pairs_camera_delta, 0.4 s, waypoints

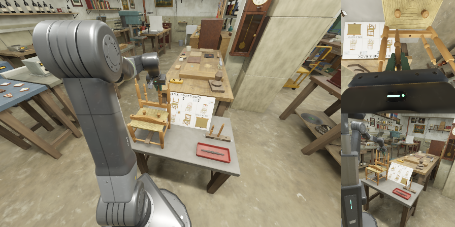R -77 -164 754, 6 38 92, -99 -9 11, 15. Base. Head -43 42. Camera 816, 0 -74 -67

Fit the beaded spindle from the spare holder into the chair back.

position x=-51 y=-49 z=+33 rotation rx=+0.5 ry=-1.6 rz=-0.9 grip=-14 | base forward=+0 left=+0 turn_left=+0.0
